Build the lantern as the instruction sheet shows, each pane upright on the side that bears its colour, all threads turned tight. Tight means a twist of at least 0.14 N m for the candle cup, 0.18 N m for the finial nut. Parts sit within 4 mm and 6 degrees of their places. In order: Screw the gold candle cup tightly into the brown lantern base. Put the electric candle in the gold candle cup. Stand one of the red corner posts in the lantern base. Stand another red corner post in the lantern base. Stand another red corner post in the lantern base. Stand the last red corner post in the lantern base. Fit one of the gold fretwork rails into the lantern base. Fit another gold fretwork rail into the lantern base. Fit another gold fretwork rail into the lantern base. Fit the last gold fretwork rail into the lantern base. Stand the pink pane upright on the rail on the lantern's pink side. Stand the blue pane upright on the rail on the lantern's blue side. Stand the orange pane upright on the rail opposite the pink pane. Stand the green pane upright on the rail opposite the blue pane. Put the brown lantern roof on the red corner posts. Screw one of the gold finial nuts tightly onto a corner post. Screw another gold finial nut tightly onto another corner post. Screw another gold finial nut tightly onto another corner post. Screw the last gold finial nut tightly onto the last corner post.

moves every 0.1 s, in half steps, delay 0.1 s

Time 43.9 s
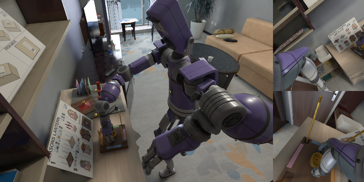C539 R452711393509597522516520403056t515511624i524582625m506582625r490540566e476641466 L517609303500600500597500522096t515512623i521394624m504394625r487393622e601600323

hold
hold
Rt500503500i500498500m500498500
Rt500505500i500495500m500492500
R497500501500502500500t500505500m500490500
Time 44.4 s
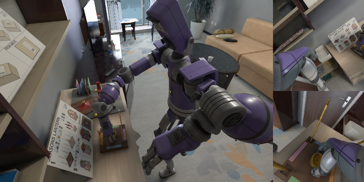C539 R452711393507597523525520405052t515513624i524580625m506580625r490540566e477641465 L517609303500600500597500522096t515512623i521394624m504394625r487393622e601600323

Rt500505500i500495500m500495500
R500500500500502500500t500504500i500495500m500496500
R500500500500508500500t500504500m500501500
R499500502500532500500t500503500i500500501m500498499e488494528
R496502503502560501500t501509499i500498500m500495499r500500498
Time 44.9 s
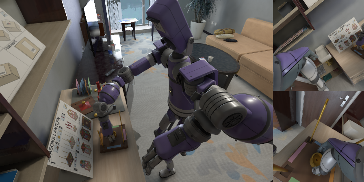C539 R452711393509597522515520403044t514516624i524575625m506575625r490540566e476640467 L517609302500600500597500522096t515512623i521394624m504394625r487393622e601600323

R496500503500578500500t502515498i499494499m500492498r500500497
R498500504500588500500t502515497i499492498
R498500504500592500500t502516497i499491498m500491498r500500497
R499500502498596499500r500500497
R501500503498596499500
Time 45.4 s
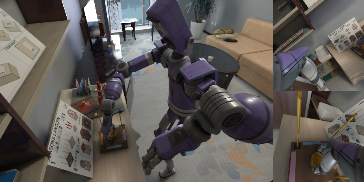C539 R452711394521597510443521420041t515518624i524574625m506573625r490540561e473638478 L517609303500600500597500522096t515512623i521394624m504394625r487393622e601600323

R501500503498604499500t502516497i499492499r500500497
R501500503500606500500
R501500503500610500500
R502500501501610498500t503517497m500492498r500501498
R502500501499610497500e522522444
